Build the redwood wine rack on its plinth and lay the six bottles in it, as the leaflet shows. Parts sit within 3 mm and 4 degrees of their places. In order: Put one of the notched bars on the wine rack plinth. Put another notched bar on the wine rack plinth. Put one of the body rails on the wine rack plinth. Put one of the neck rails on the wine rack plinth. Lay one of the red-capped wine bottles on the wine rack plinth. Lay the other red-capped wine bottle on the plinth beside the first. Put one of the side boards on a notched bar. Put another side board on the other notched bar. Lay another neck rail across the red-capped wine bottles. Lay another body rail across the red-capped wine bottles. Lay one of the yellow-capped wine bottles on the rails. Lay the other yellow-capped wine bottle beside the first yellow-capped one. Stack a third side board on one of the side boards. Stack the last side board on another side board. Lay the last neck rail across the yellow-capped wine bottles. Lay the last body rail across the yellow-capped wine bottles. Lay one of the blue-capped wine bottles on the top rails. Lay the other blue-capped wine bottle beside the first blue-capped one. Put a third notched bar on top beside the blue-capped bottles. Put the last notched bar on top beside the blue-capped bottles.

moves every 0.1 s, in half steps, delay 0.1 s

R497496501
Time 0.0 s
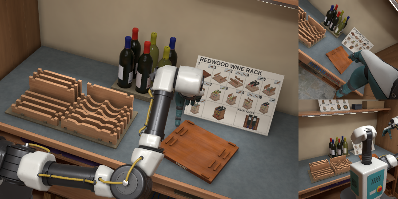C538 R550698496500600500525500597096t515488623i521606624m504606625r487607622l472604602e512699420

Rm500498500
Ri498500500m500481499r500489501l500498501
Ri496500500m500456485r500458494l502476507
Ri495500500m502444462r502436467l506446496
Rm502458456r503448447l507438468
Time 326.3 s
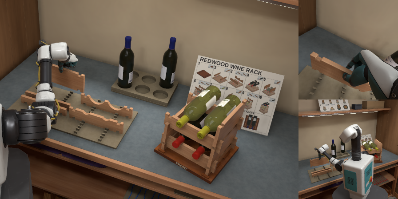C538 R428774657479597514539495592003t515533624i516558625m507544565r491541558l480539555e426759553

R606438475500532500500
R606440472500532500500
R605442469500534500500
R606444465500534500500
R605448462500536500500
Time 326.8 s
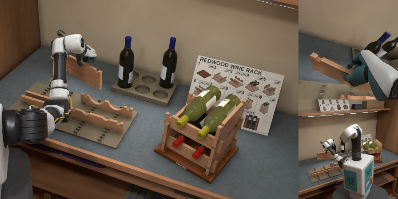C538 R453760652483597519561495579003t515533624i516558625m507544565r491541558l480539555e439756555

R604448457499536497500
R602448455499538497500
R602448453500540500500
R601448450500540500500
R601450447500540500500
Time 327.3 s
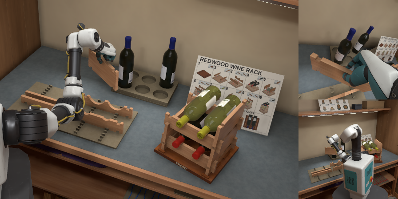C538 R479749643490597523582495557003t515533624i516558625m507544565r491541558l480539555e452752555

R600450444498542499500
R601452443498542499500
R600454442500542500500
R599458439501542498500
R598462436501542498500
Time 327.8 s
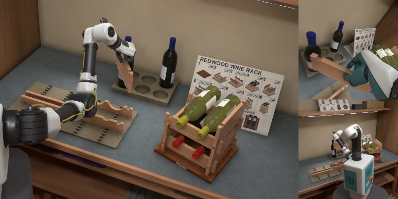C538 R504738631498597525596496526003t515533624i516558625m507544565r491541558l480539555e464746553

R598466433498542499500
R598470433500542500500
R597476431500542500500
R597480428500540500500
R595482427498540499500
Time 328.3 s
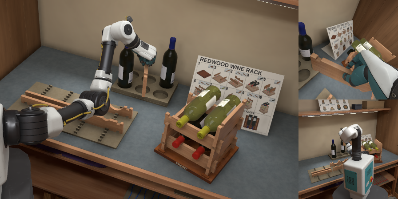C538 R528732616506597525600496491003t515533624i516558625m507544565r491541558l480539555e475739550

R595486427498540499500
R595490424499540497500
R595494424501538498500
R589496425501536498500
R582498428500534500500
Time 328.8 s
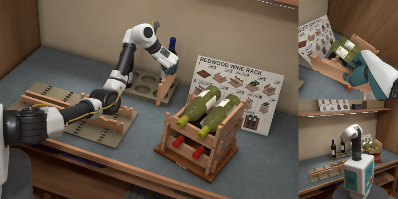C538 R552730599514597521592495460003t515533624i516558625m507544565r491541558l480539555e485732545

R567500439500528500500
R548500453500522500500
R526500472
hold
R499496494
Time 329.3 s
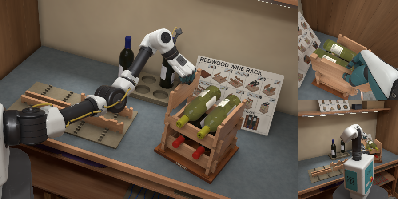C538 R567731587518597518581496442003t515533624i516558625m507544565r491541558l480539555e490726542

hold
hold
hold
hold
R494496494
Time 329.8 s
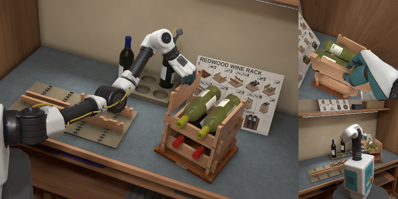C538 R568731587518597518581495442003t515533624i516558625m507544565r491541558l480539555e490726542

hold
hold
hold
R497506493501504498500
R497518493
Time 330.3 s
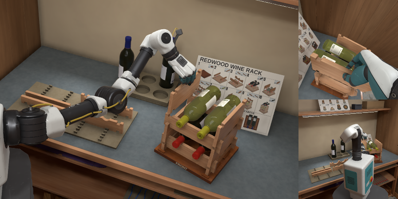C538 R567731587518597518581495442003t515533624i516558625m507544565r491541558l480539555e490727541

R497524493501504498500
R496524495
R496520495
R496516495
R498514496
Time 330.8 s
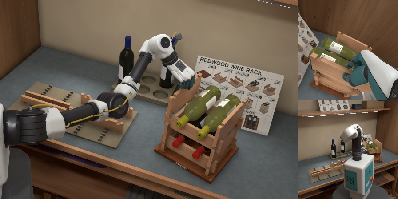C538 R568737587519596518580495440003t515533624i516558625m507544565r491541558l480539555e492731538

R498514496
R498518496
R496518495
hold
R498508499
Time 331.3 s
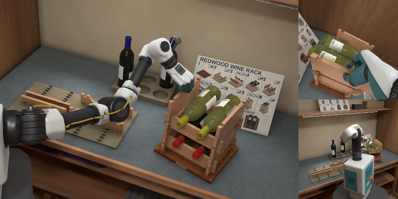C538 R567741586520596518580495440002t514534624i516558625m507544565r491541558l480539555e494734536

hold
hold
hold
R499502502499500502500t501506499i501494498m500499508r499500507l499501504
R498502503496500502500t502513496i502486495m500499505r499500504l499501502
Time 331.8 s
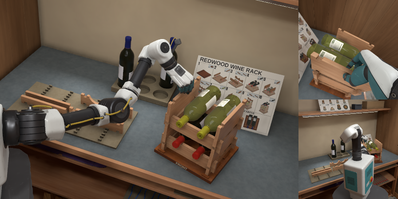C538 R567742586520596518580495440002t514534624i516558625m507544565r491541558l480539555e494734535

R498504503495500504500t503520493i504480492m500500501r499501501l500501499
R498502503493500503500m500500497r500500497
R499502502494500501500m500500497r500500497
R498502503494500501500m500500497r500501497l500501498
Rm500500497r500501497l500501498
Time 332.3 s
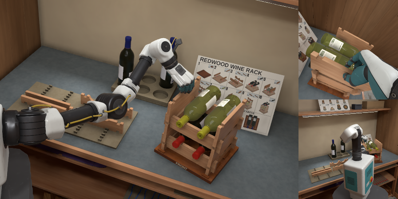C538 R568742586518597514579494439001t515534624i523557626m507543568r490541560l479540555e491732539

hold
Rt504520493i497480491m500501498r500501498l500501498
hold
hold
R499488502t505520493m500501499r500501499l500501499
R499474502
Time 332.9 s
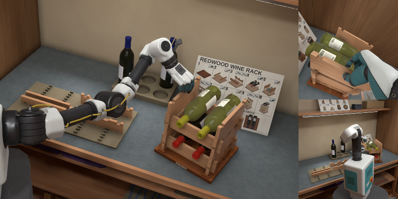C538 R568742586517598512579494439002t515534624i522557626m507544564r490542557l478541552e490731540

R499462502
R497454498
R493452496t505520493
R494456494
R496470495t506520493
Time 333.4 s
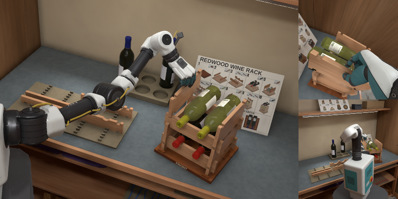C538 R568734587517598512579494440002t516534624i523557626m507545563r490543556l478542551e488725544

hold
Rt508520493i497479490
hold
R496496495
Rt509520492i499480491
